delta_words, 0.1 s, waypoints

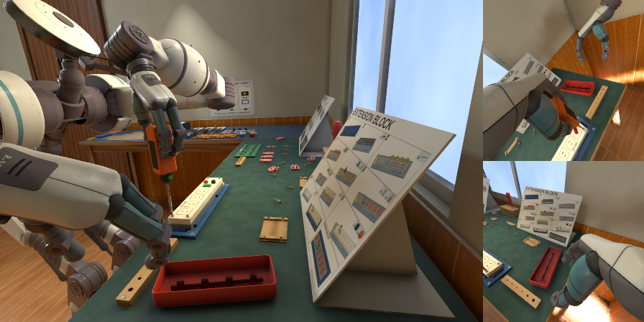R -168 175 260, -1 90 43, 100 0 1, 80, tips 21 8 153, 30 108 155, 6 108 155. L -188 115 536, -2 100 2, -74 -3 67, 36, tips 21 -29 153, 29 -85 154, 6 -86 154. Base. Camera 329, -2 28 96, 100 6 0

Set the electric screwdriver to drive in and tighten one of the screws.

R right 0 open 1t500501500i500500500m500500500 L left 1 down 5 away 1 tipaway 0 close 14t502469491i500519495m500512496 B500500500
